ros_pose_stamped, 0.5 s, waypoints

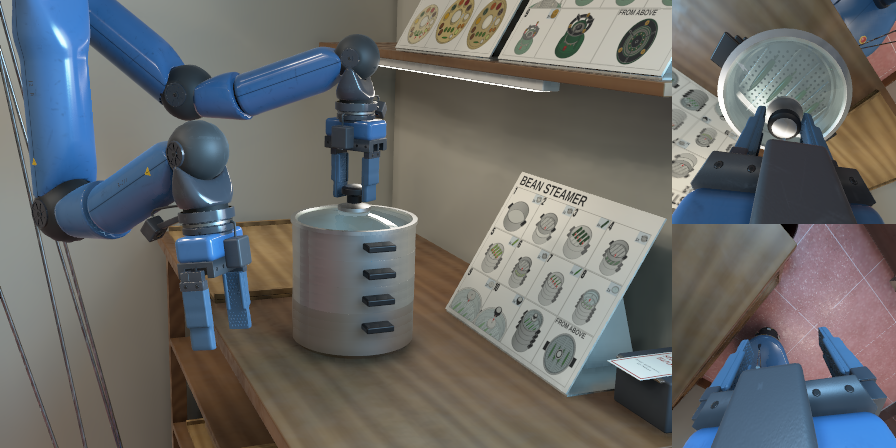R 251 -515 171, 9 -15 -98, -60 -80 7, 94. L 552 -158 262, 0 0 -100, -54 84 0, 50. Base. Camera 39 -1585 559, 31 92 -23, 95 -32 1
right_pose: {position: {x: 0.2510, y: -0.5154, z: 0.1709}, orientation: {x: 0.946, y: -0.313, z: 0.065, w: 0.060}}
right_gripper: {position: 0.0940}
left_pose: {position: {x: 0.5519, y: -0.1577, z: 0.2625}, orientation: {x: 0.283, y: -0.959, z: 0.001, w: 0.001}}
left_gripper: {position: 0.0502}
base: {forward: 0.0000, left: 0.0000, turn_left: 0.000}

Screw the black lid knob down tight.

left_pose: {position: {x: 0.5541, y: -0.1589, z: 0.2625}, orientation: {x: 0.742, y: -0.670, z: 0.001, w: 0.000}}
